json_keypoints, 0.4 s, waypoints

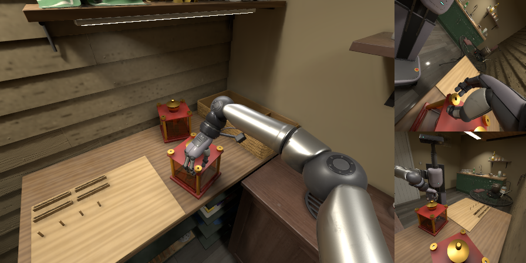R 513 -14 159, 0 -1 -100, -56 83 0, 30, tips 13 18 104, 20 61 106, 6 61 105, -9 33 55. Base. Camera 138 -4 593, 79 -2 -61, -2 -100 0
{"arm": {"points": [513.0, -13.6, 278.8, 526.9, -35.4, 158.9, 498.7, 6.5, 158.7], "thumb": [12.7, 18.0, 104.2], "index": [20.2, 61.3, 105.7], "middle": [5.6, 60.8, 105.4], "ring": [-8.7, 33.4, 55.2]}, "base": [0.0, 0.0, 0.000]}

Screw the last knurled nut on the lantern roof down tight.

{"arm": {"points": [512.5, -13.9, 279.1, 525.4, -25.0, 159.1, 499.0, -3.6, 159.1], "thumb": [12.8, 24.6, 104.6], "index": [20.2, 50.5, 105.7], "middle": [5.6, 51.3, 105.4], "ring": [-8.7, 33.4, 55.3]}, "base": [0.0, 0.1, 0.000]}
